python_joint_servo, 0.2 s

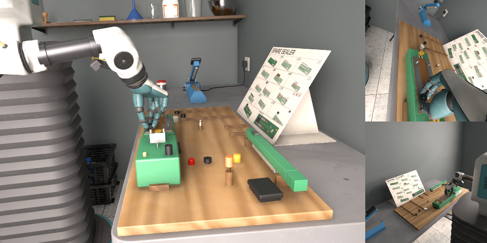R joints 0 41 101 67 -71 -46, 407 -352 92, -1 -1 -100, 64 77 -1, 10, tips 15 34 124, 24 61 125, 6 57 125, -10 40 61, -21 39 55. Torso joints 397. Base. Camera 377 -1151 315, 15 95 -27, 99 -17 -5
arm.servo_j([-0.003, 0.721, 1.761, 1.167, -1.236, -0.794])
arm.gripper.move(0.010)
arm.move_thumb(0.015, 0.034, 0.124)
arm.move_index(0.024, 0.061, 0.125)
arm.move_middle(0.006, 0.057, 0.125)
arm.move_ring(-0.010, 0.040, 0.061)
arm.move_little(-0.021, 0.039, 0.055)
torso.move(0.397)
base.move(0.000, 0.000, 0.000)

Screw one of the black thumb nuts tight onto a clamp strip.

arm.servo_j([-0.129, 0.694, 1.889, 0.887, -1.060, -0.328])
arm.gripper.move(0.000)
arm.move_thumb(0.019, 0.063, 0.111)
arm.move_index(0.021, 0.045, 0.119)
arm.move_middle(0.005, 0.042, 0.117)
arm.move_ring(-0.010, 0.040, 0.058)
arm.move_little(-0.021, 0.039, 0.053)
